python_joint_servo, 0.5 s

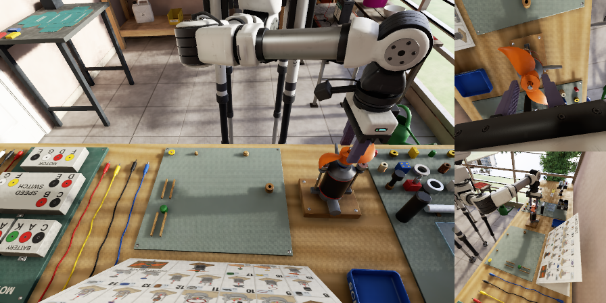R joints 29 103 -80 97 -76 98 -21, 716 185 202, 0 1 -100, -100 -1 0, 40. Torso joints 607. Base. Camera 1071 -28 582, -67 -9 -74, -7 100 -6
arm.servo_j([0.503, 1.792, -1.397, 1.690, -1.325, 1.708, -0.360])
arm.gripper.move(0.040)
torso.move(0.607)
base.move(0.000, 0.000, 0.000)

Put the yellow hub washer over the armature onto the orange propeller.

arm.servo_j([0.706, 1.823, -1.301, 1.817, -1.255, 1.761, -0.433])
arm.gripper.move(0.033)
